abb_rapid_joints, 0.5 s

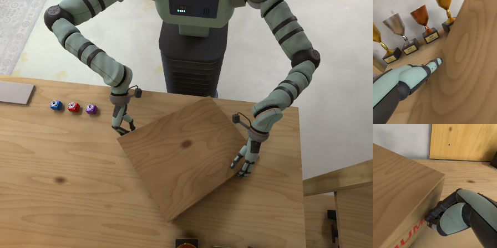R joints 78 60 -74 104 -150 71 -80, 576 -152 54, 26 51 -82, 82 -56 -8, 0, tips 11 38 102, 19 41 105, 3 43 106. L joints 57 51 -43 85 75 -76 79, 614 223 19, 6 -31 -95, -98 -20 0, 9, tips 58 -74 73, 25 -93 100, 5 -98 106. Torso joints 383. Camera 820 71 819, -36 -5 -93, -13 99 -1
T_ROB_R: MoveAbsJ [77.8,60.4,-73.9,104.0,-149.8,71.4,-79.6], vmax, fine, tool0;
T_ROB_R: g_MoveTo 0.0;
T_ROB_R: Set_thumb [10.5,37.9,102.1];
T_ROB_R: Set_index [18.7,41.2,105.0];
T_ROB_R: Set_middle [2.7,42.9,105.5];
T_ROB_L: MoveAbsJ [57.4,51.3,-42.7,84.8,75.4,-76.1,78.8], vmax, fine, tool0;
T_ROB_L: g_MoveTo 9.1;
T_ROB_L: Set_thumb [58.0,-73.8,72.9];
T_ROB_L: Set_index [24.5,-93.1,100.2];
T_ROB_L: Set_middle [4.7,-97.9,106.5];
Set_torso [383.0];

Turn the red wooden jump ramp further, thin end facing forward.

T_ROB_R: MoveAbsJ [77.5,52.8,-73.0,83.4,-147.0,59.9,-86.7], vmax, fine, tool0;
T_ROB_R: Set_thumb [10.9,39.3,102.3];
T_ROB_R: Set_index [19.4,42.3,105.4];
T_ROB_R: Set_middle [2.8,42.4,105.3];
T_ROB_L: MoveAbsJ [52.3,58.9,-42.4,99.9,78.5,-75.9,81.3], vmax, fine, tool0;
T_ROB_L: g_MoveTo 8.0;
T_ROB_L: Set_thumb [58.2,-74.0,73.0];
T_ROB_L: Set_index [24.7,-90.3,101.2];
T_ROB_L: Set_middle [4.7,-97.6,106.4];
